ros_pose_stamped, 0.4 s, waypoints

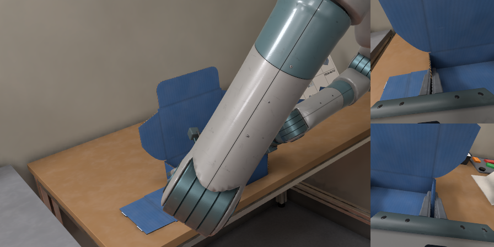R 519 -123 818, 79 -25 -56, -30 -95 0, 8. L 595 104 807, 78 -25 -58, -30 -95 0, 3. Base. Camera -94 857 1402, 59 -71 -38, -79 -60 -10
right_pose: {position: {x: 0.5191, y: -0.1234, z: 0.8181}, orientation: {x: 0.873, y: -0.136, z: 0.463, w: 0.072}}
right_gripper: {position: 0.0084}
left_pose: {position: {x: 0.5945, y: 0.1044, z: 0.8067}, orientation: {x: 0.878, y: -0.138, z: 0.453, w: 0.069}}
left_gripper: {position: 0.0026}
base: {forward: 0.0000, left: 0.0000, turn_left: 0.000}

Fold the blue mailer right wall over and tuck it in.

right_pose: {position: {x: 0.5229, y: -0.1246, z: 0.8161}, orientation: {x: 0.872, y: -0.139, z: 0.464, w: 0.076}}
right_gripper: {position: 0.0000}
left_pose: {position: {x: 0.5943, y: 0.1032, z: 0.8041}, orientation: {x: 0.873, y: -0.139, z: 0.462, w: 0.071}}
left_gripper: {position: 0.0000}
base: {forward: 0.0000, left: -0.0001, turn_left: 0.000}
